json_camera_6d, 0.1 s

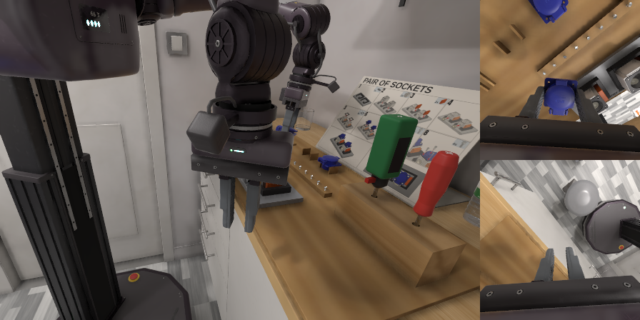R -1 78 317, -4 91 40, -97 -14 22, 19. L 141 -89 703, -20 91 36, -43 25 -87, 50. Base. Camera 317, 5 -91 -41
{"right": {"position": [-0.001, 0.078, 0.317], "rotation": [-0.258, 0.381, -0.888, -0.965, -0.142, 0.219], "gripper": 0.019}, "left": {"position": [0.141, -0.089, 0.703], "rotation": [0.881, 0.327, -0.342, -0.429, 0.249, -0.869], "gripper": 0.050}, "base": [0.000, 0.000, 0.000]}

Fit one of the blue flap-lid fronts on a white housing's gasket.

{"right": {"position": [-0.001, 0.078, 0.317], "rotation": [-0.258, 0.382, -0.887, -0.965, -0.142, 0.220], "gripper": 0.019}, "left": {"position": [0.102, -0.089, 0.677], "rotation": [0.957, 0.288, -0.029, -0.122, 0.311, -0.943], "gripper": 0.047}, "base": [0.000, 0.000, 0.000]}
